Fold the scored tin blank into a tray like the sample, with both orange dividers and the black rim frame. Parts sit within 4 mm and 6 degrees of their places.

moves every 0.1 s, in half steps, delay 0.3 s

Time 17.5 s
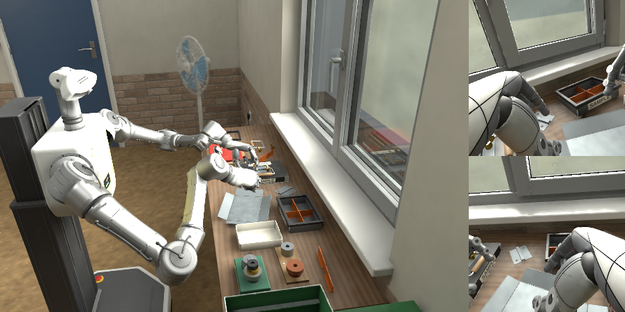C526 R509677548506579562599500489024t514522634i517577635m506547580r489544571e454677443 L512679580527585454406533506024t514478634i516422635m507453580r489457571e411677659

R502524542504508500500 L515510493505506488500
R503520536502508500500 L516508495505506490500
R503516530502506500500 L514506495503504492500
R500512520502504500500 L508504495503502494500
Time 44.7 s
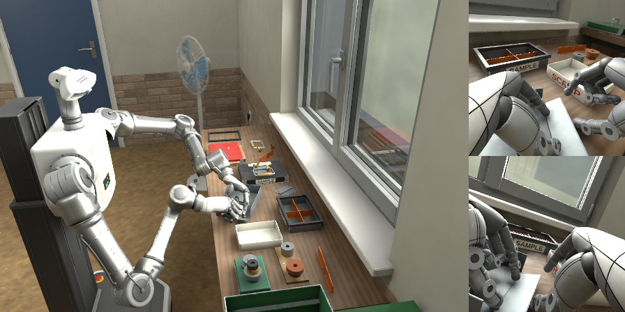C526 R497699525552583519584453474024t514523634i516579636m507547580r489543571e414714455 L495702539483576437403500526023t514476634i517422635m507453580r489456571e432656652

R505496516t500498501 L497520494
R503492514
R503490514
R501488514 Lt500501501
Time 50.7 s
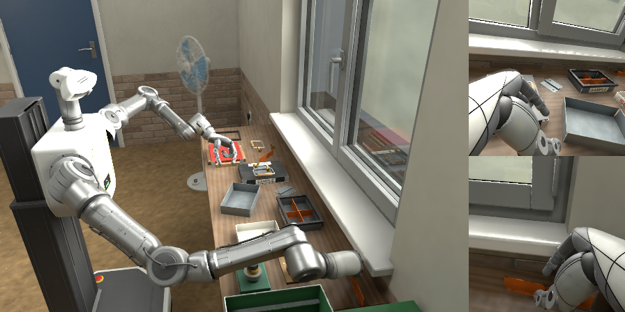C526 R577689448524580554596474495014t515529634i517571635m507547580r489543571e453666428 L487679602509570429401500488024t514477635i516421635m507453580r489456571e385629685

R496498498495502490500t499496502i498507502m500500501r500500501
R494498497492506483500
R492498497492508477500
R492500497490508473500t500499500
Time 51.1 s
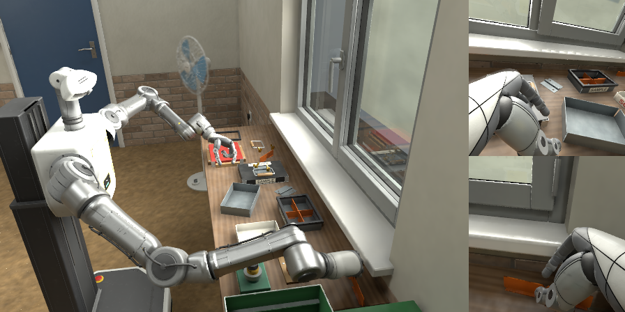C526 R577689447526581553596473495008t516533633i517566634m507547580r489543571e453666428 L487679602509570429401500488024t514477635i516421635m507453580r489456571e385629685

R492500497489508471500
R492500497489508471500
R494500497490506475500
R494500497492504481500
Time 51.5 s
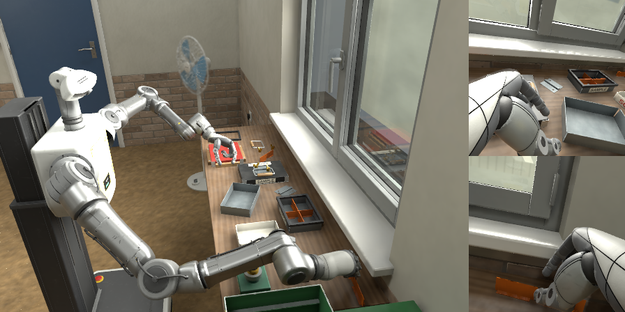C526 R577689446543578545589456492012t515531635i516570636m507547580r489543571e446674425 L487679602509570429401500488024t514477635i516421635m507453580r489456571e385629685

hold
R498498500500502496500
hold
hold
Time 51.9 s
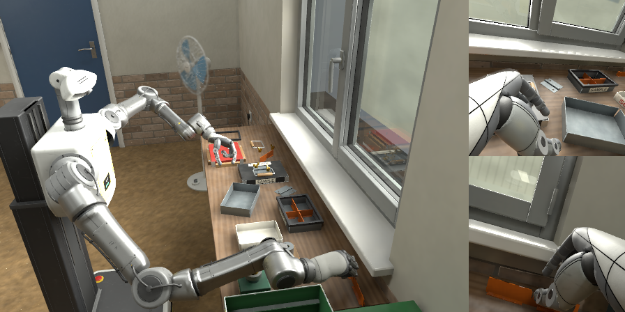C526 R576690445557573538581441493012t515531634i516570636m507547580r489543571e441682426 L487679602509570429401500488024t514477635i516421635m507453580r489456571e385629685

R508512499
R518528498
R524534498
R524534498
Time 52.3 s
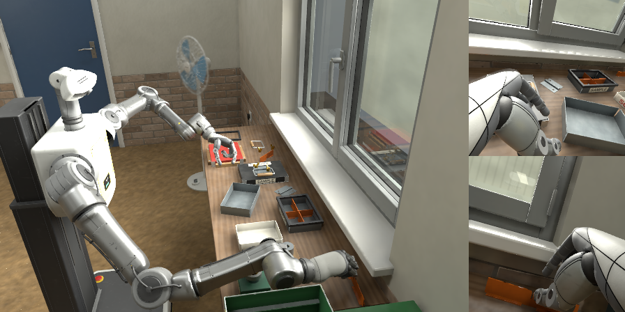C526 R576689445557573538580441492012t515530634i516570636m507547580r489543571e441683427 L487679602509570429401500488024t514477635i516421635m507453580r489456571e385629685

R520530498
R518526498
R510514499
hold
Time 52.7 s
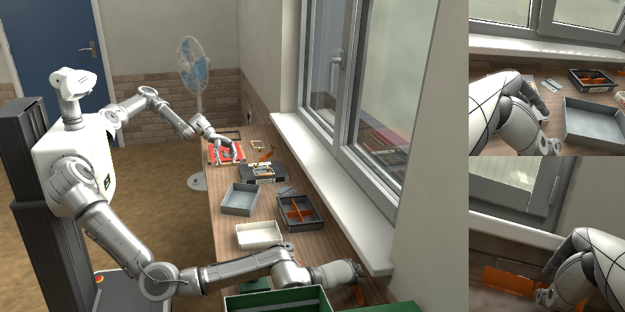C526 R582698445557573538580441492012t515530634i516570636m507547580r489543571e445680429 L487679602509570429401500488024t514477635i516421635m507453580r489456571e385629685

hold
R498500498
hold
R498500500t499497501
Rt500499501i500497500
Rt501503501i501494500
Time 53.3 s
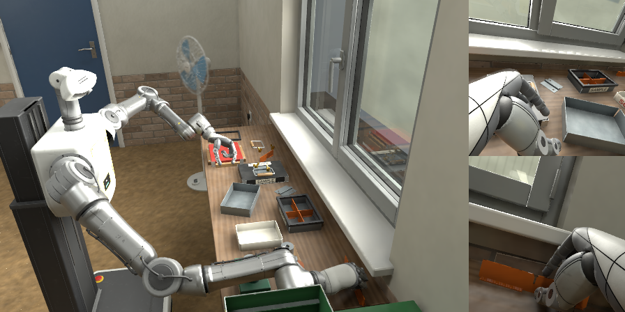C526 R584700444557573538580441492010t516533634i516570636m507547580r489543571e447677431 L487679602509570429401500488024t514477635i516421635m507453580r489456571e385629685

Rt501504500
Rt501505500i501494500
Rt501505500i501494500
Ri501494500
Rt501505500i501494500
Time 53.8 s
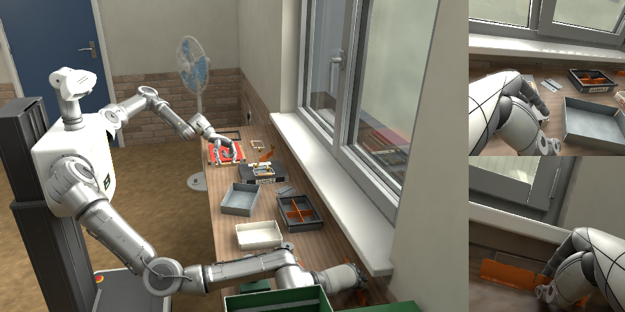C526 R584701444557573538580441492005t516536635i517565636m507547580r489543571e447677431 L487679602509570429401500488024t514477635i516421635m507453580r489456571e386629685

Rt501505500i500494500
Rt501505500
Rt501507498i501491497
Rt502519492i504480491m500500497r500500497
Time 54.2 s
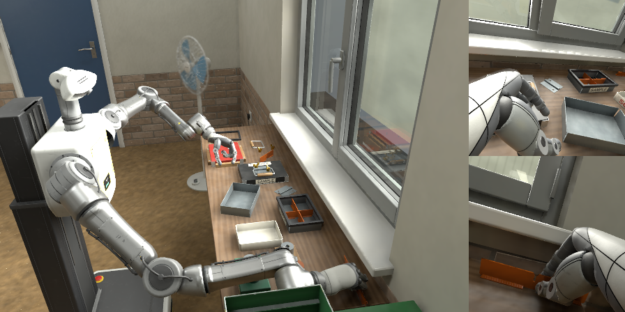C526 R584701444557573538580441492000t517541635i518559636m507547580r489543571e447677431 L487679602509570429401500488024t514477635i516421635m507453580r489456571e385629685

Rt504532484i506470483
R496496500t504535481i506469481m500500496r500500497
R490488501t504535482i507467482m500500497r500500497
R484476501t504534483m500500497r500500497
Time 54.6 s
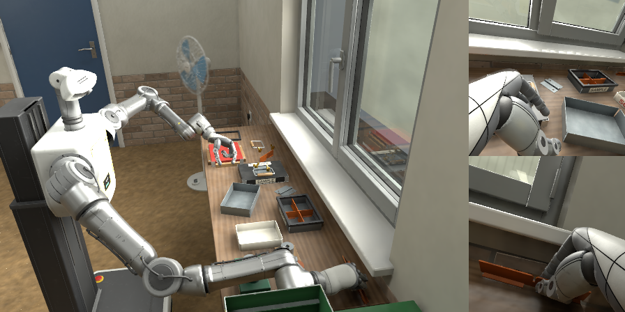C526 R584701444557573538580441492000t517542635i518555635m507547580r489543571e447677431 L487679602509570429401500488024t514477635i516421635m507453580r489456571e385629685

R472460504t504533483i507466481m500500497r500500497
R466446505t504534483m500500497r500501497
R471440511500500502500t504534483i507467481m500500497r500501497
R478444520500500504500t504534482m500500497r500501497
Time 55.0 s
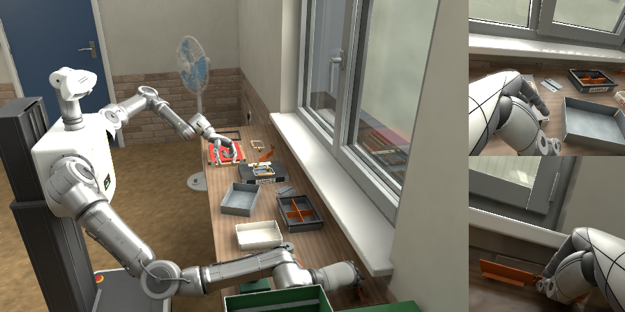C526 R582697444557573538580441492000t517544634i518555635m507547575r489544566e446679430 L487679602509570429401500488024t514477635i516421635m507453580r489456571e385629685

R468460547503502506500t504534482m500500497r500501497
R452476571503504510500t504534483m500501497
R441488584501506512500t504534483r500501499
R440494588501506512500t504534483m500501498r500501499
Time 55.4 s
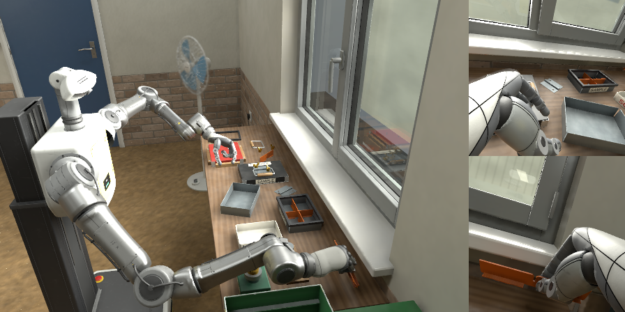C526 R576686448556574537581443491000t517543634i518555635m507547571r489545562e442682428 L487679602509570429401500488024t514477635i516421635m507453580r489456571e385629685

R438498590501506512500t504534482m500501499
R438498592503506514500t504534482
R438500592503506514500t504534482
R438498592501504514500t504534483
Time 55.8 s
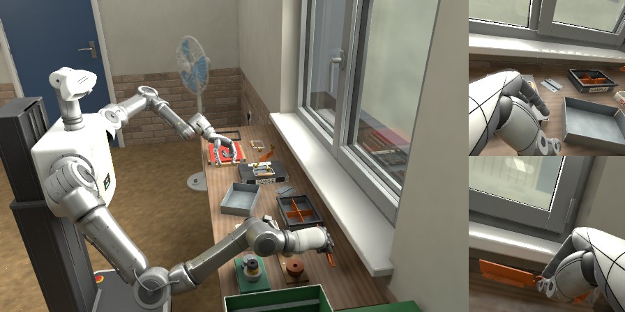C526 R565684463552578536585449487000t517543634i518555635m507548568r489546561e437693436 L487679602509570429401500488024t514477635i516421635m507453580r489456571e385629685

R438498592501504514500t504534483 L498498498
R438498592501504514500t504534483
R438500592501504514500t504534482
R438500592501506514500t504534482
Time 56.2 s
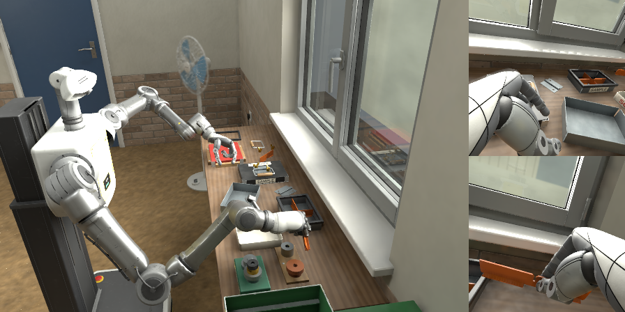C526 R550684485546582534589458482000t517543634i518555635m507549568r489546560e434701447 L487679602509570429401500488024t514477635i516421635m507453580r489456571e386629685

R438498592501506514500t504534482
R438498594501504514500t504534482e506500544
R438498592501504514500t504534483e514490523
R438498590501504514500t504534483e522484516
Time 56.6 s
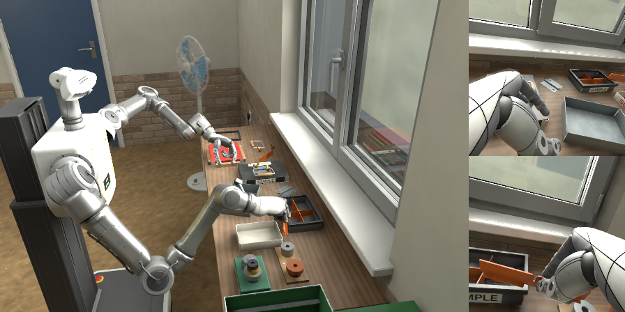C526 R536684504539586533591467476000t517543634i518555635m507549568r489546560e432705461 L487679602509570429401500488024t514477635i516421635m507453580r489456571e386629685

R438500592501504516500t503534483e528482520
R438500592501504516500t503534482e531480527
R438500592501504514500t504534482e535474527
R438498590501504514500t504534482e542464522
